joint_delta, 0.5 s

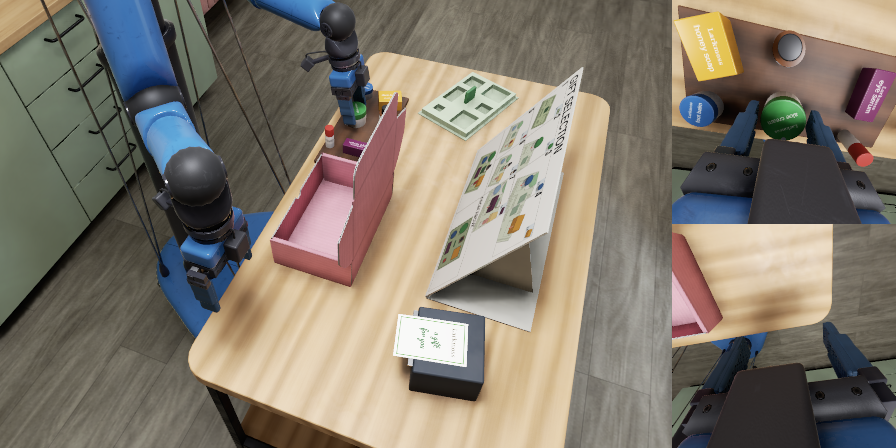R joints 42 2 114 0 -115 -42, 342 -450 166, 0 0 -100, 0 -100 0, 94. L joints -19 -20 111 -4 -82 20, 335 141 44, 17 0 -98, 1 -100 0, 62. Torso joints 845. Base. Camera 694 -829 880, -25 58 -77, 93 37 -2

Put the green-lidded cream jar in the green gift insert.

L502499525501475497479 B500500500
